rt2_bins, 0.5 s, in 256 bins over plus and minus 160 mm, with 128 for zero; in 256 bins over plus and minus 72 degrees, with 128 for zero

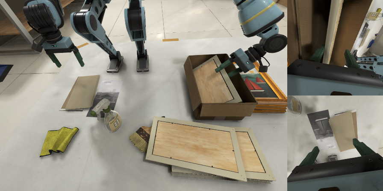R 341 -201 263, 0 0 -100, 0 -100 0, 110. L 310 544 152, 2 -67 -74, -1 -74 67, 64. Camera 837 215 604, -65 -10 -76, -6 99 -8

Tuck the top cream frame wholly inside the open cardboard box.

0 128 128 128 128 128 128 0 128 117 127 140 129 126 0
